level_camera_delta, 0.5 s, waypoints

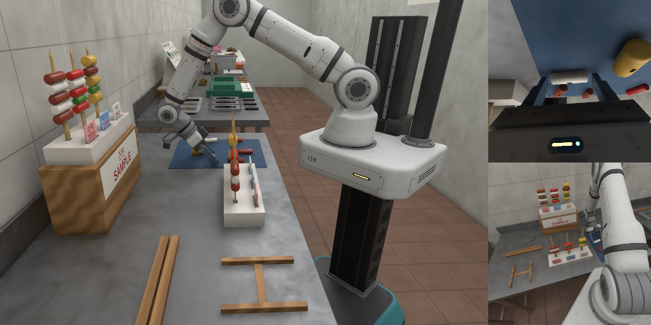R -104 431 1054, 62 77 16, -26 0 97, 77. Base. Camera 451, 1 39 92, 100 -1 0

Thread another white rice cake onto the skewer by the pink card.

R500501500500501500481 B500500500
